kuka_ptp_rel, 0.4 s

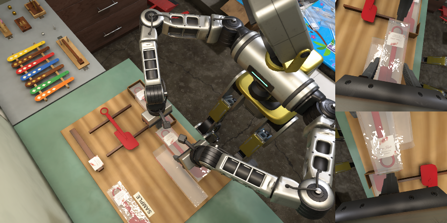R joints 96 43 -101 104 -84 76 -33, 437 -143 78, -1 13 -99, 100 5 0, 0. L joints 100 32 -109 104 -73 47 -24, 431 5 92, 2 -50 -87, -100 -5 0, 61. Torso joints 352. Base. Camera 713 214 1065, -31 -35 -88, -80 60 4

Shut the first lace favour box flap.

R: PTP_REL {A1 -0.32, A2 -3.23, A3 -0.13, A4 -0.57, A5 -0.98, A6 0.17, A7 2.83}
L: GRIP(56.5)
